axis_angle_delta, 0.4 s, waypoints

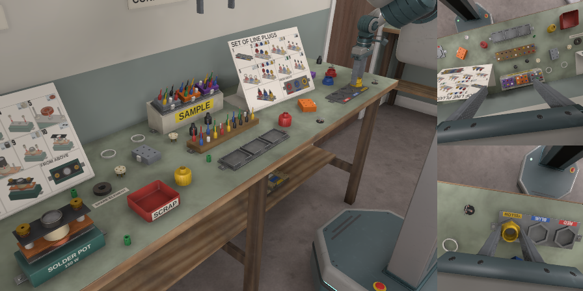R 429 -284 39, 0 0 -100, -8 100 0, 49. L 616 433 426, 0 0 -100, 0 100 0, 128. Base. Camera -352 1273 651, 64 -57 -52, -66 -75 0

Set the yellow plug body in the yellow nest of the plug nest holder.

right position: 0.0 0.0 -0.9; rotation: 0.02 -0.99 0.11 0.1; gripper: 4.5
left position: 0.0 0.0 0.0; rotation: 0.23 -0.96 0.19 0.1
